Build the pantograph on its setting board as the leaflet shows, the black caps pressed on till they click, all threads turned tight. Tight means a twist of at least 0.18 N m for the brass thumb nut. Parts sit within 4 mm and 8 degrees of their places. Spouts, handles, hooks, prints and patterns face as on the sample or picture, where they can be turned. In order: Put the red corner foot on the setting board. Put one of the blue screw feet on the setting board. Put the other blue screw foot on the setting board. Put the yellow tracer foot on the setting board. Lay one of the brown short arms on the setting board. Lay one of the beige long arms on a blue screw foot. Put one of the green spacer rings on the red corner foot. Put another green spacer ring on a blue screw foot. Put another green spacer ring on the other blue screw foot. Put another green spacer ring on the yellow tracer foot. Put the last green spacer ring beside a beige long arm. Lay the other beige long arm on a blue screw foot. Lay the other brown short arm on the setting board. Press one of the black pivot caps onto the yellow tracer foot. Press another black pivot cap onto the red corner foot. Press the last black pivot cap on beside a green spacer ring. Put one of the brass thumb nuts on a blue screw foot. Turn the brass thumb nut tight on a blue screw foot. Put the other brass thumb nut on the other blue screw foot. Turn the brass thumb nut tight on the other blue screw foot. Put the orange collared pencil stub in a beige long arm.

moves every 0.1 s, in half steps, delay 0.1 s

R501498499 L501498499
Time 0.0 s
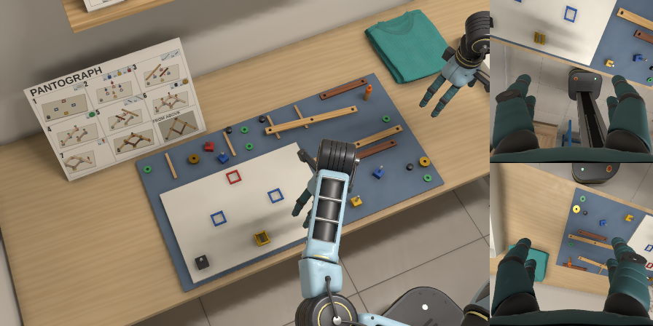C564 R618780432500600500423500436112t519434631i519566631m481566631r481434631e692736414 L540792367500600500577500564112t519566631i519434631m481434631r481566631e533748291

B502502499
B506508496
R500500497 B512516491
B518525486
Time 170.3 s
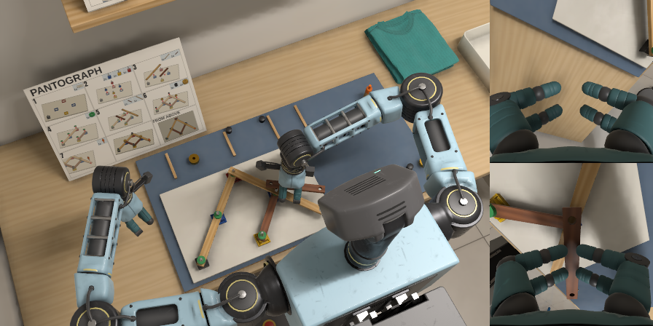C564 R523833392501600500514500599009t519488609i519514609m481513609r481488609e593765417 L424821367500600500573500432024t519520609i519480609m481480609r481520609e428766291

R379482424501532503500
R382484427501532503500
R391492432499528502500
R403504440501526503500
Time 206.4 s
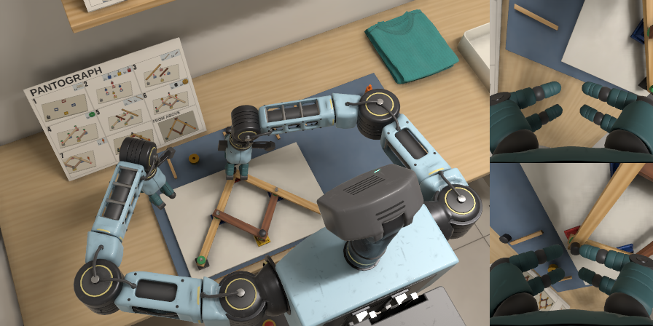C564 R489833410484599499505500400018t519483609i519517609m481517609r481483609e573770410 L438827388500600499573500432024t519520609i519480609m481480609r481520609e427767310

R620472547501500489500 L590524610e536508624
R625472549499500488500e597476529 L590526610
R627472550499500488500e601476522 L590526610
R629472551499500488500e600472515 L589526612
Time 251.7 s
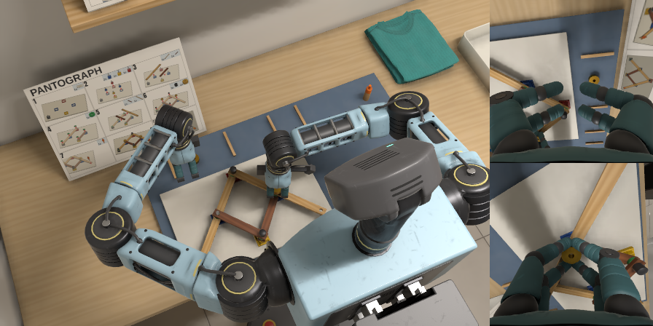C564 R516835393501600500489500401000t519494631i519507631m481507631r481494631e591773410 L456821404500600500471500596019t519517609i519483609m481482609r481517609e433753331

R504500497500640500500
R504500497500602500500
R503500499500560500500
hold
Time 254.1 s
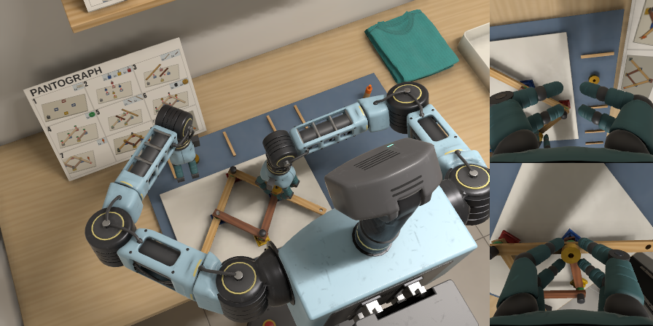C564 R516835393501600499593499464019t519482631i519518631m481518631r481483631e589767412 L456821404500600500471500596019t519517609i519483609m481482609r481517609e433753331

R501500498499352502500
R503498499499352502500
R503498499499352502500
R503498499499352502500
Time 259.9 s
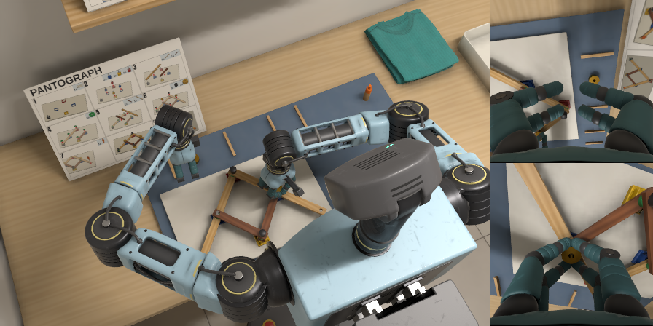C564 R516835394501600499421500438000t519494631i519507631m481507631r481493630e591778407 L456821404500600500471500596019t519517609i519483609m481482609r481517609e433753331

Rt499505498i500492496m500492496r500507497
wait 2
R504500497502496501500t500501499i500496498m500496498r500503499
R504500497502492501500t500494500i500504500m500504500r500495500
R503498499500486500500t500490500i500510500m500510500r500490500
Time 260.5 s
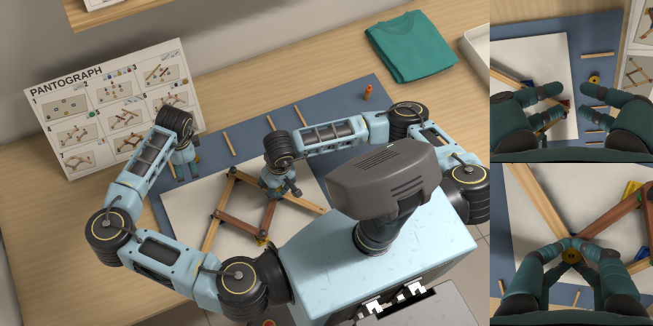C564 R516835394501600499418501443000t519493631i519507631m481507631r481493630e591778407 L456821404500600500471500596019t519517609i519483609m481482609r481517609e433753331

R503498499499474502500t499489500i500510500m500511500r500490500
R503498499499440502500i500510500m500511500r500490500
R503500499499402502500t500497500i500505500m500505500r500495500
R501500498500374500500i500502500m500501500r500499500
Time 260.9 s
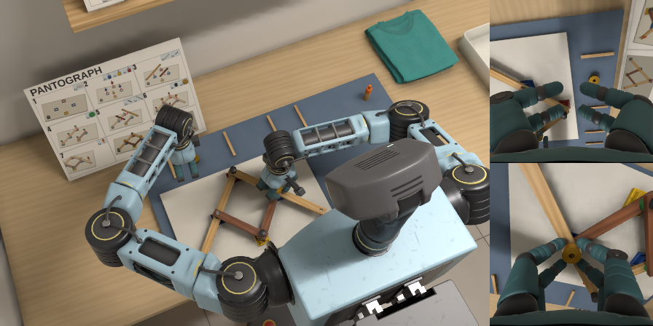C564 R516835394501600500427500432017t518483631i519516631m481517631r481484630e591777408 L456821404500600500471500596019t519517609i519483609m481482609r481517609e433753331

R503500499500360500500
R501498498500356500500i500499500
R503498499497354501500
R503498499497354501500
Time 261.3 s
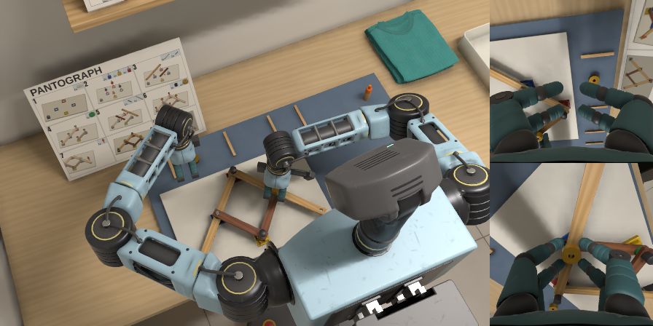C564 R516835393501600500489500401020t519482631i519518631m481518631r481482630e591773410 L456821404500600500471500596019t519517609i519483609m481482609r481517609e433753331

R503498499497352501500
R503498499499352502500
R503498499500352500500
R503500499499352502500
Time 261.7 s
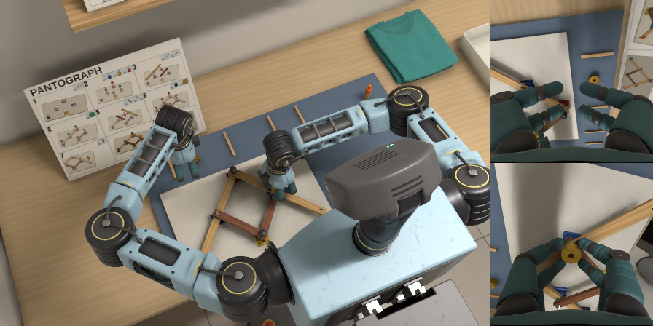C564 R516835394501600499564499423019t519482631i519518631m481518631r481482630e590768412 L456821404500600500471500596019t519517609i519483609m481482609r481517609e433753331

R503500499499352502500
R503498499499354502500
R503498499499354502500
R501498498499354502500
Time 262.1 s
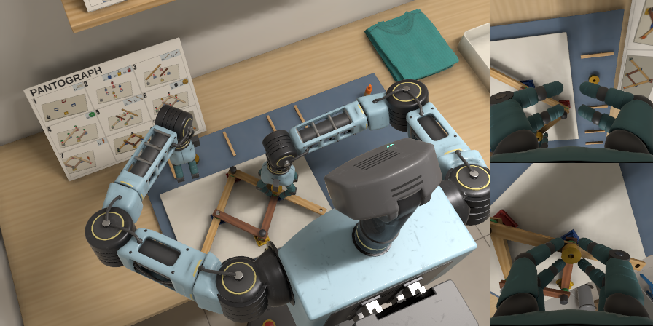C564 R516835394501600499600499493019t519482631i519518631m481518631r481482630e589764413 L456821404500600500471500596019t519517609i519483609m481482609r481517609e433753331

R501500498499352502500
R503498499499352502500
R503498499499352502500
R503498499500352500500
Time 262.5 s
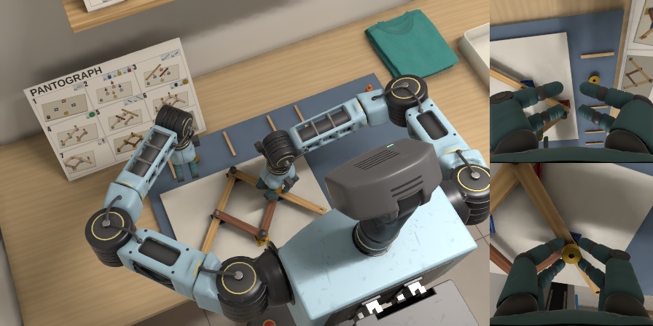C564 R516835394501600499574500567019t519482631i519518631m481518631r481482630e587761414 L456821404500600500471500596019t519517609i519483609m481482609r481517609e433753331

R503500499500352500500
R503500499499354502500
R503500499499354502500
R503498499499354502500
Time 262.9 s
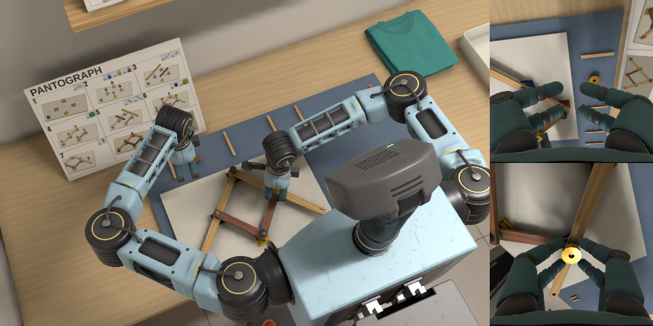C564 R516835394501600500503500600019t519482631i519518631m481518631r481482630e586758414 L456821404500600500471500596019t519517609i519483609m481482609r481517609e433753331

R503498499500352500500
R503498499500352500500
R501498498498352499500
R501498498498352499500
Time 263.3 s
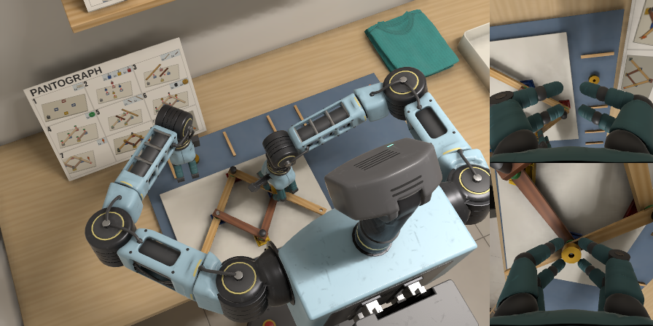C564 R516835394500600500430500571019t519482631i519518631m481518631r481482630e586755414 L456821404500600500471500596019t519517609i519483609m481482609r481517609e433753331

R503500499498360499500
R503500499499398502500
R503500499499442502500
hold
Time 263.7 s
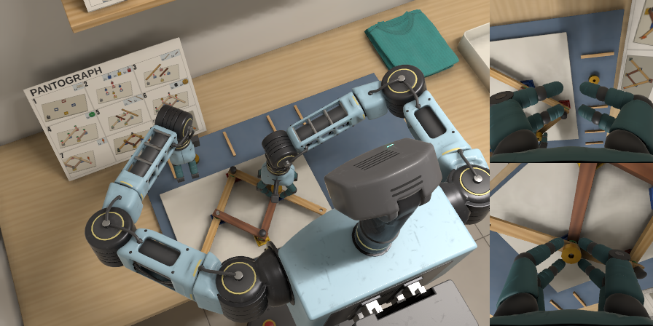C564 R516835393501600500400501504019t519482631i519518631m481518631r481482630e584753414 L456821404500600500471500596019t519517609i519483609m481482609r481517609e433753331

R503498499500492500500
hold
R503498499
Rt500504500i500496500m500496500r500503500
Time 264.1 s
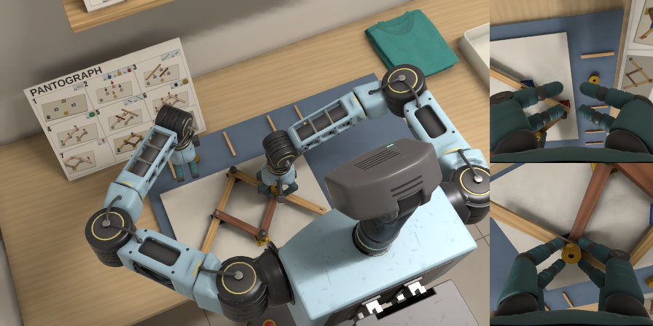C564 R516835394500600499400500494019t519482631i519518631m481518631r481482630e585753415 L456821404500600500471500596019t519517609i519483609m481482609r481517609e433753331

R504498497500504500500
R505498498500508500500t500504500i500496500m500496500r500503500
R503498499500514500500t500504500i500496500m500496500r500503500
R503498499500526500500t500504500i500496500m500496500r500503500
R503498499500560500500t500504500i500496500m500496500r500503500
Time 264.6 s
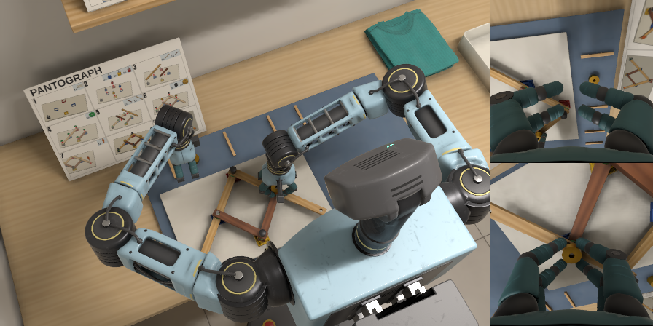C564 R517835393501600499400501497011t519487631i519514631m481514631r481485630e585753415 L456821404500600500471500596019t519517609i519483609m481482609r481517609e433753331

R503498499500598500500t500505500i500496500m500495500r500503500
R503498499502626501500i500496500m500495500r500503500
R503500499503640499500t500505500i500496500m500495500r500503500
R503500499501646498500t500499500i500496501m500501500r500498501
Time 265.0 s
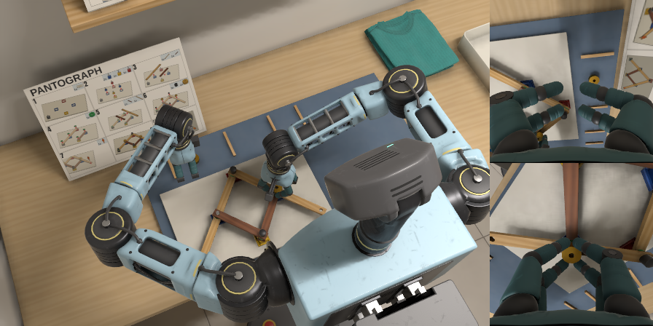C564 R516835394501600499408501539002t519491631i519509631m481510631r481488631e585754415 L456821404500600500471500596019t519517609i519483609m481482609r481517609e433753331

R503500499501648498500t500501500i500497500m500498499r500500501
R503500499500648500500t500504498i500495497m500493497r500505498
R504500497502648501500t500508497i500492496m500487495r500511496e507512499
R504500497502646501500m500488495r500511495
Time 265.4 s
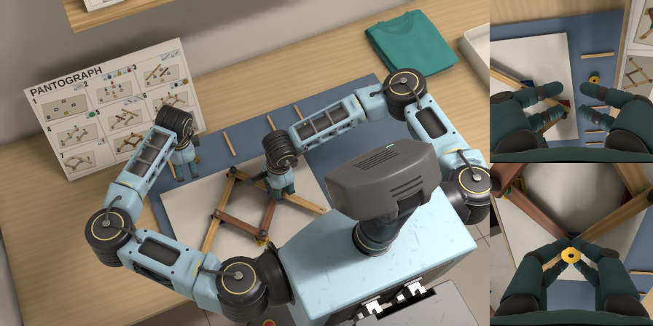C564 R516835394501600499464501593000t519492631i519507631m481510632r481488631e586757414 L456821404500600500471500596019t519517609i519483609m481482609r481517609e433753331

R503500499503646499500i500492496
R503500499501648498500t499506497i500491496
R503500499501648498500m500491496r500507497
R503498499500648500500
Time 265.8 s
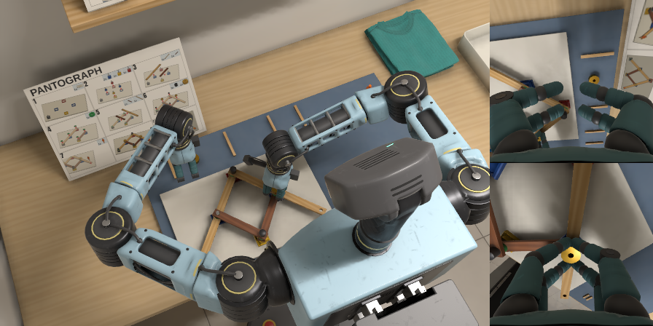C564 R516835394501600499541500591000t519494631i519507631m481507631r481492630e587759414 L456821404500600500471500596019t519517609i519483609m481482609r481517609e433753331

R504498497502648501500
R503498499503648499500
R504498497501648498500
R503500499501648498500
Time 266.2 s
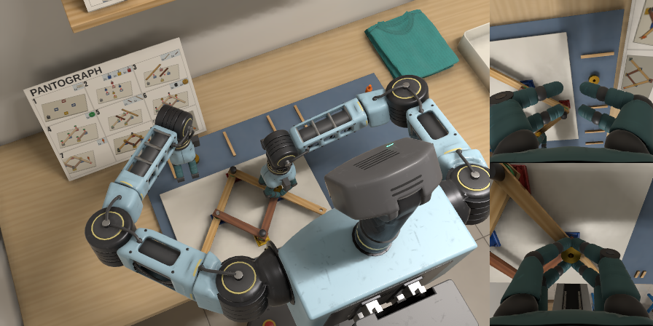C564 R517835394500600499594500533000t519494630i519507630m481507631r481492630e588762413 L456821404500600500471500596019t519517609i519483609m481482609r481517609e433753331

R503500499501648498500
R503500499503648499500
R503498499503648499500
R503498499502648501500
